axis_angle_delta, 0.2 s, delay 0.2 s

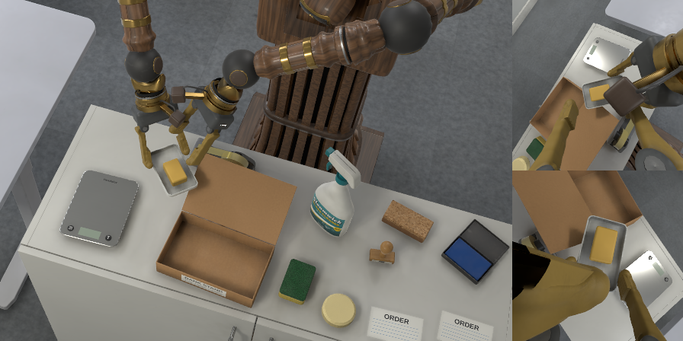R 504 -234 135, 33 33 -88, 71 -71 0, 67. L 518 -182 224, 38 -37 -85, -70 -72 0, 67. Camera 1283 116 1483, -51 -10 -85, -32 94 8

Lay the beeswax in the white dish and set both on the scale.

right position: 1.3 -2.7 -1.7; rotation: 0.03 -0.02 -1.00 9.8; gripper: 5.9
left position: -2.8 5.1 2.0; gripper: 10.0
